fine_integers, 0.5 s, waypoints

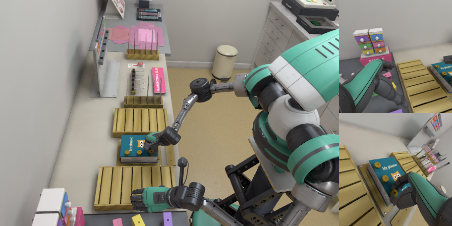R 504 -184 37, 1 0 -100, 42 -91 0, 17, tips 16 33 124, 24 63 125, 5 65 125, -10 40 59, -21 40 54. L 548 114 170, 1 -56 -83, -100 0 -1, 96, tips 15 12 123, 21 -106 124, 4 -106 125, -13 -107 122, -28 -104 102. Base. Camera 640 632 1001, -18 -73 -65, -98 16 9
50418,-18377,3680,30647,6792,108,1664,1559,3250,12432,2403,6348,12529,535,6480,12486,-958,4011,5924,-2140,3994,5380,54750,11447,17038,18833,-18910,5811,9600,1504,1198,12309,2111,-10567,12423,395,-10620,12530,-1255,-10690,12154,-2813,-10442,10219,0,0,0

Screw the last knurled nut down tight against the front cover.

50188,-18541,3880,28926,12105,38,2903,1510,2414,12448,2417,7095,12546,539,7191,12498,-959,4010,6238,-2053,3981,5685,54711,11375,16981,18825,-18909,5818,9600,1502,1198,12309,2112,-10567,12423,394,-10620,12530,-1256,-10690,12154,-2814,-10442,10219,-40,0,-8
